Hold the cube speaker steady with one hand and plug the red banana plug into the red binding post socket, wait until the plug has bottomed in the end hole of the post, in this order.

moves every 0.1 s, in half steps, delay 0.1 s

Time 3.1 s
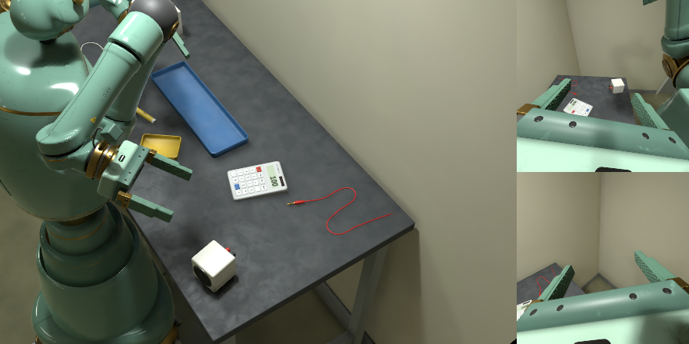C551 R468732425592530473481473406110e452695501 L447764541555531423417520449110e403780647

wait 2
B498498502
B496496505
B494494507
B492492509
B490490512
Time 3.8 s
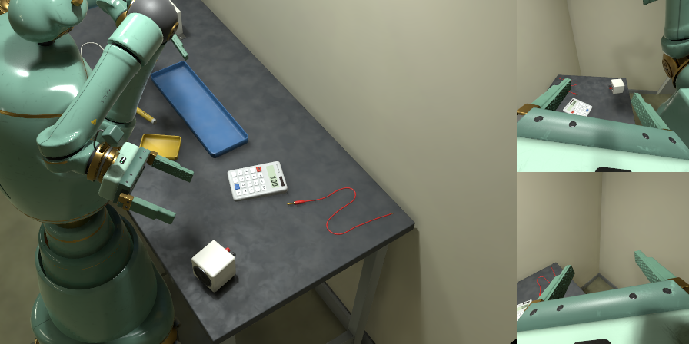C551 R469732424592530475483473405110e452695500 L446764540556531424417520447110e401780645

B489489514
B487487517
B485485519
R499500498 B483483521
B481481522
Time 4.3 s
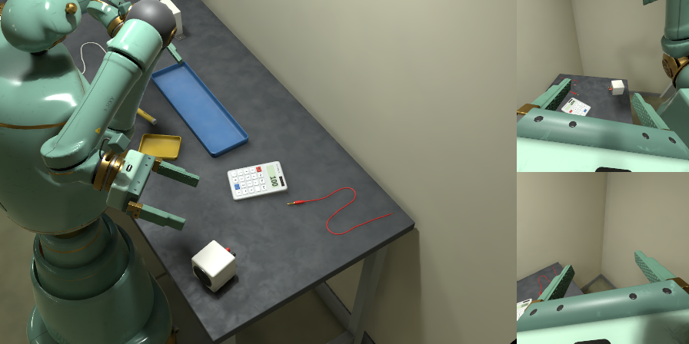C551 R473732421593530480488473404110e451695496 L443764535561531427421520443110e393780638

B479479525
B478478527
B477476529
B475474531
B474473532
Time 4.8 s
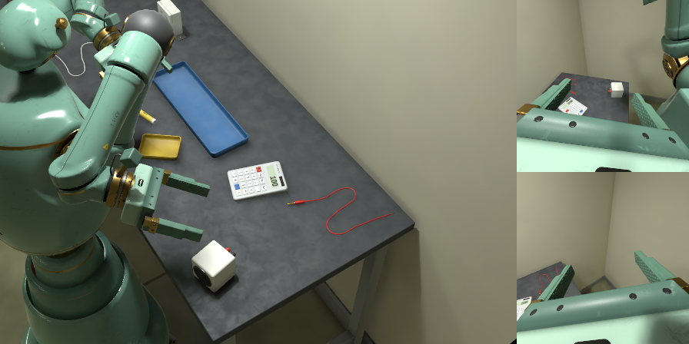C551 R480732416595530489498473404110e451695488 L439764527568531433427520435110e379780624

B472472534
B471470536
B470469537
B468467540
B468466541
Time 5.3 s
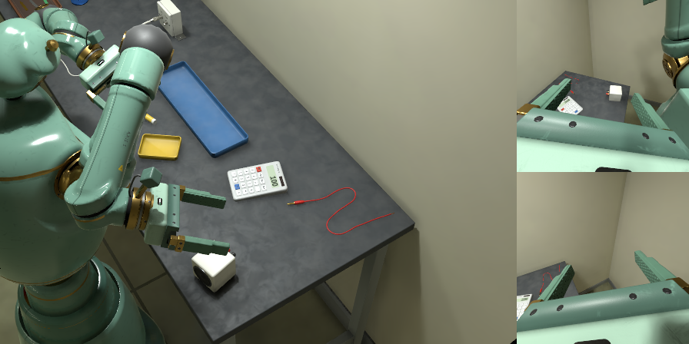C551 R489732409595530502510473404110e451695478 L435764514576531443436520426110e363780604

B467465542
B466464543
B465463543
L499498498 B464463544
B464462545
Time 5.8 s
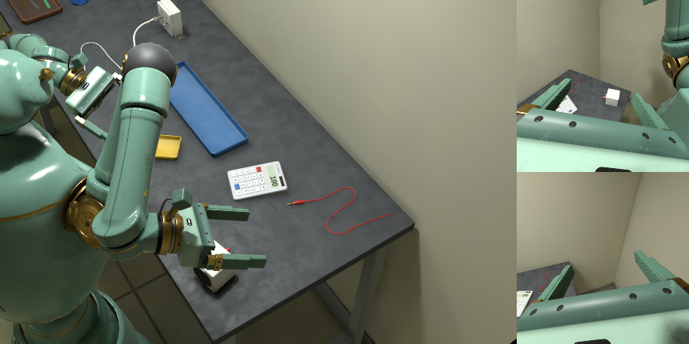C551 R502732404594530516525473407110e454695465 L432764499584531455448520417110e347780577

B463461546
B463461547
B462460548
B462460547
B462460547
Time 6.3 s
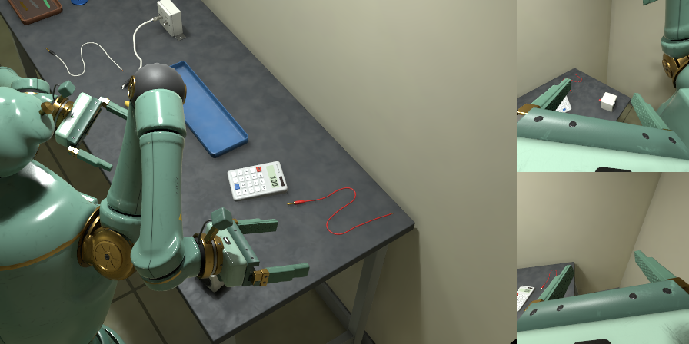C551 R517732400590530532540473413110e459695453 L431764482590531470463520409110e335780545

B462460548
B463460547
B462459548
B462461547
B462461547
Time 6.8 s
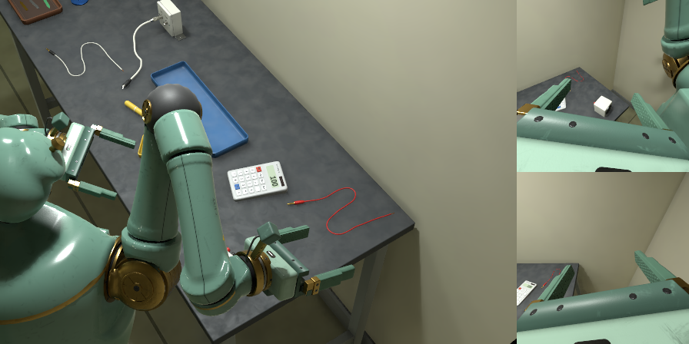C551 R532732399583530547555473421110e466695441 L434764464594531486479520404110e328780510

B463461546
B464461546
B464462545
B465463544
B465464543
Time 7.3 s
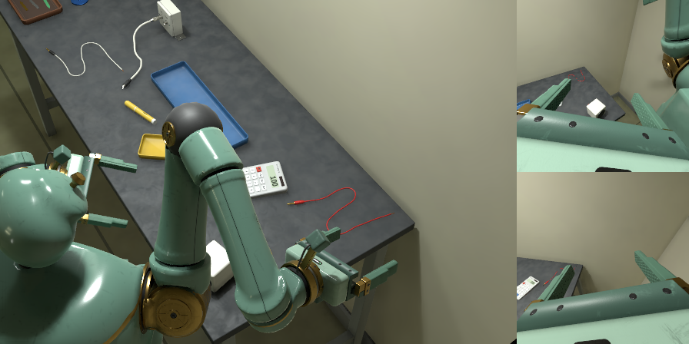C551 R547732400574530560567473431110e474695430 L439764448595531502495520402110e327780475

B467465541
B467466541
B468467540
B470469538
B470469537
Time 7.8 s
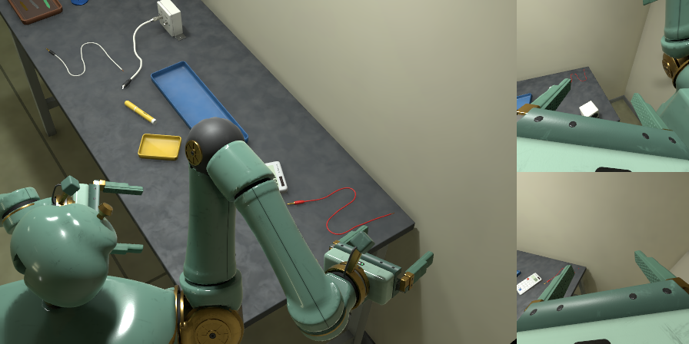C551 R560732403564530571577473442110e484695422 L446764435594531516510520402110e331780445

L500500500 B471470535
B473472533
B475474531
B476476530
B478478528
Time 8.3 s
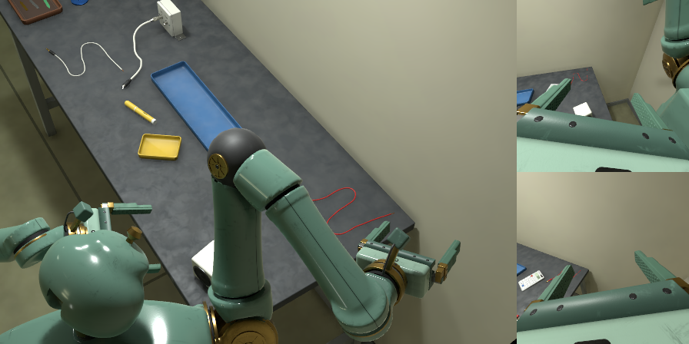C551 R570732407555530578583473452110e493695417 L453764425591531527522520404110e338780420

B480479525
B481480523
B482482521
B484484519
B486486517
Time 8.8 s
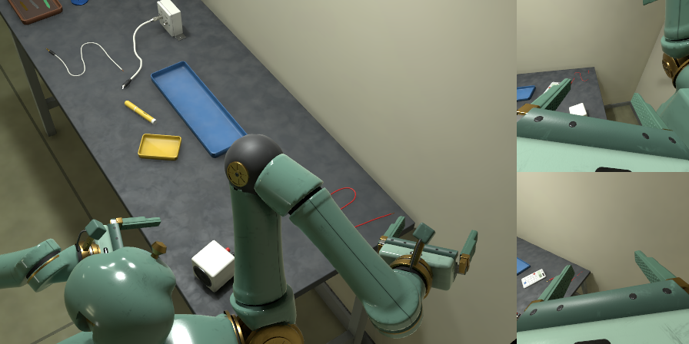C551 R577732411548530582587473459110e499695413 L459764418588532535530520407110e345780402

B488488515
B490490513
B492492510
B493494508
B495495506
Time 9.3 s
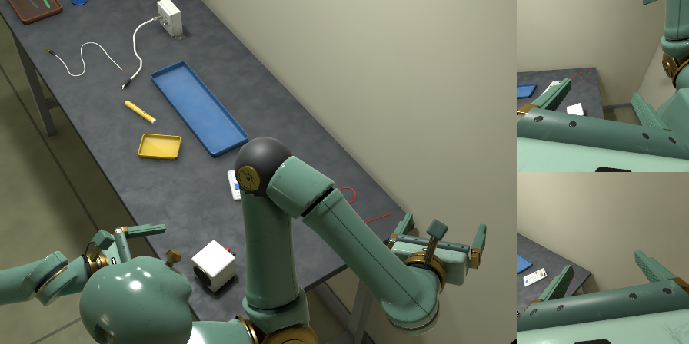C551 R580732413544530585589473463110e503695412 L462764415587532539534520408110e350780393

hold
hold
hold
hold
hold
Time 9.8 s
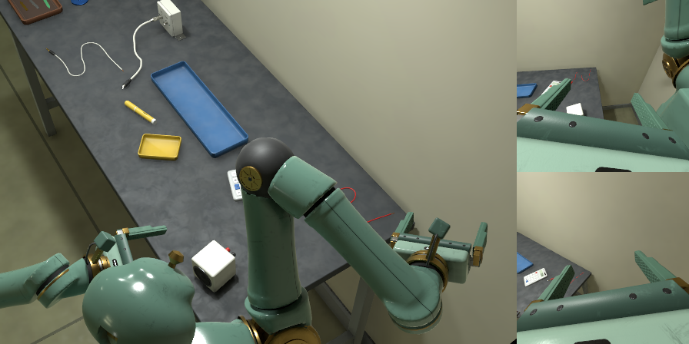C551 R581732413543530585589473464110e504695411 L463764414586531540535520408110e351780391

hold
hold
hold
R502526514493498496494 L505510511498498501500
R507556531483494493489 L510522524495496504500
R512580546474490489500 L515532535492494507500
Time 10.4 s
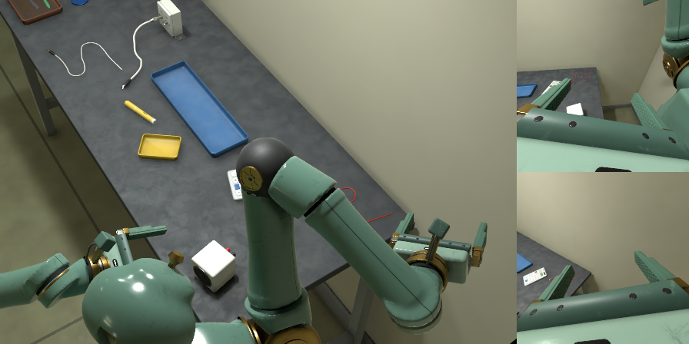C551 R581733414543531585589471465104e504696413 L463765415586532540535520409110e351780391

R511590551469488487494 L515538543490494507500
R506588548469486487500e522556571 L517540547490492507500
R504584547469484487494e515562569 L517544547488490508500
R502578547469482487500e504566561 L517544547488488508500
R499576551469482488495 L517544549488488508500
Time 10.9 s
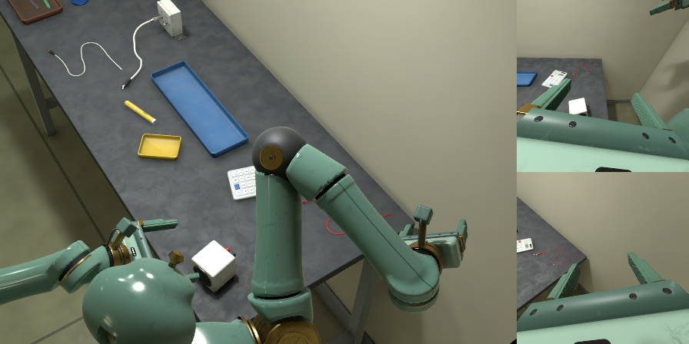C551 R583756427539548579588454485087e510709430 L467775426581541542540513409110e357782395

R494572550469482488500 L517544549486488510500
R491568551469480488494 L517544547486486510500
R489564552472480490500 L517544547488484510500
R485560553472478492494 L517544549488484510500
R480554552472478492500 L515542550488486510500
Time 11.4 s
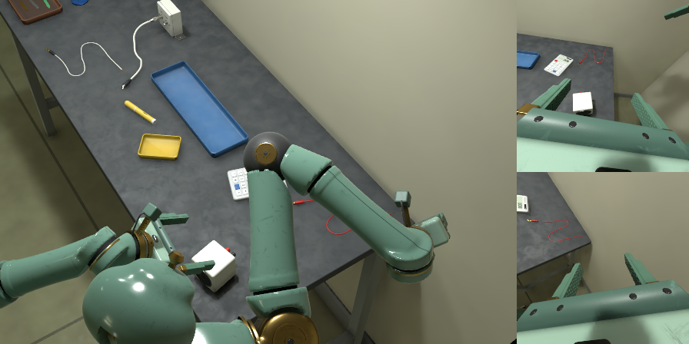C551 R581775441532564570582445514076e505727442 L472787439572552545550506413110e365782399

R478550553472476492495e457572524 L515542548488486508500
R475548554472476492500 L514544546490484507500
R473546554473474494494 L516548545490484509500
R471542555475474493500 L513550542492484509500
R468538554475474495494 L512552538492484507500
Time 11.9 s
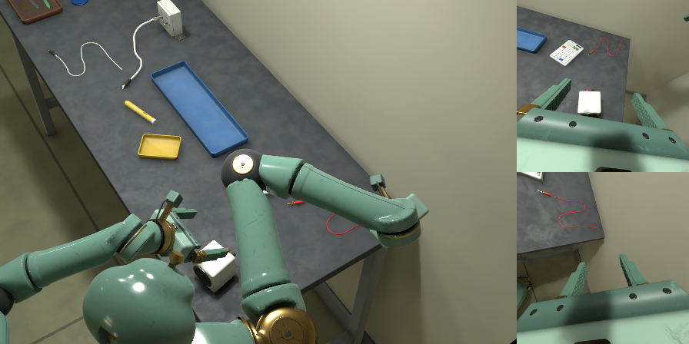C551 R575789456523578558572446544059e494745448 L476799452562563548560501420110e375783404

R464534555476472497500 L510554533492486507500
R463530555476472497495 L509552529494488506500
R459528557476470497500 L506552521495488506500
R457526557477470499494 L505548515497490505500
R455522558479470500500 L502544508497494503500
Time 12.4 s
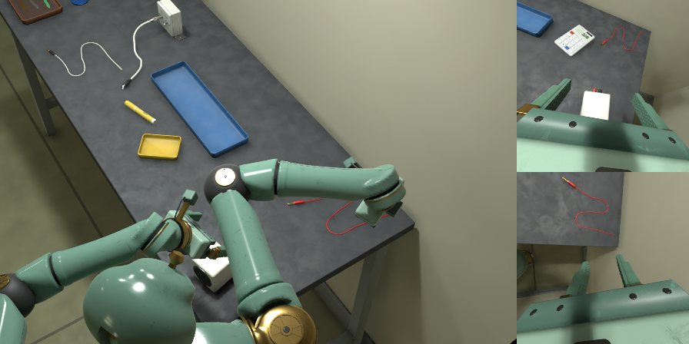C551 R565798471514589543555457572048e485755447 L478813461552570550570500428110e384786405

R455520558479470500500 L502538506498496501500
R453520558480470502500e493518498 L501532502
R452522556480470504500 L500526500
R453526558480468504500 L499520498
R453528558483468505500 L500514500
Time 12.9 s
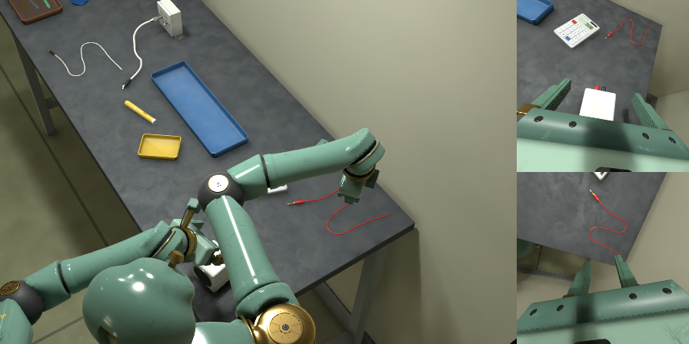C551 R552804486503596527532473591042e483759446 L479823463549571551572500430110e386790404

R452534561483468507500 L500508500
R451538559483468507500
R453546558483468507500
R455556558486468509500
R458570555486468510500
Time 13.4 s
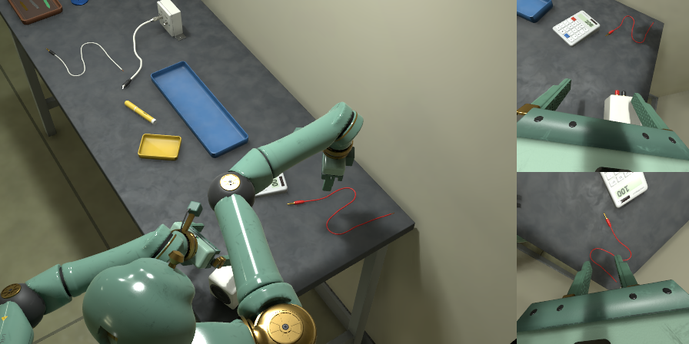C551 R539814502493599510505490599042e489762448 L479825462549571551572500430110e387792403

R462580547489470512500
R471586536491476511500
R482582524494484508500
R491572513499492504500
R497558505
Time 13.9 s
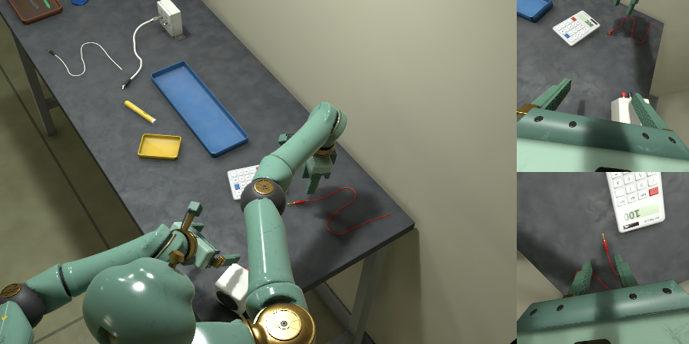C551 R529834513484599496481501598042e505772451 L479825463549571551572500430110e386792403

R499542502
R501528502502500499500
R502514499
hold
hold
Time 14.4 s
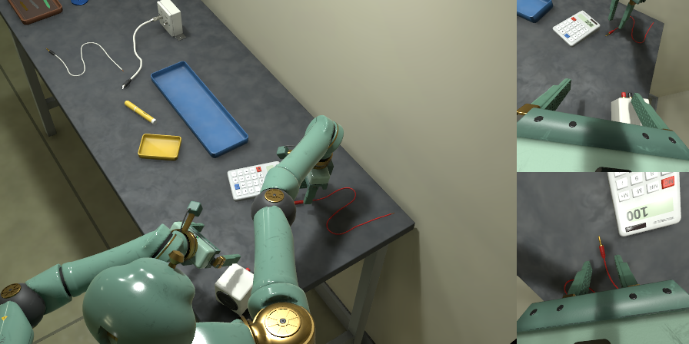C551 R529845513483598496480500598042e508778451 L479825463549571551572500430110e387792403

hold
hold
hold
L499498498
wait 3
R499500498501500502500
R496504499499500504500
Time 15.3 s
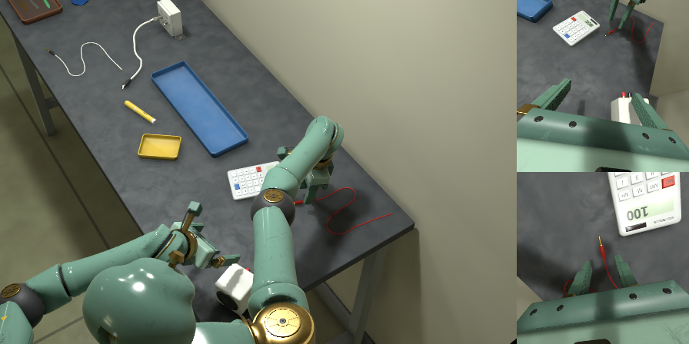C551 R529845513483598497480500598042e508778451 L479825462549571551572500430110e386792403

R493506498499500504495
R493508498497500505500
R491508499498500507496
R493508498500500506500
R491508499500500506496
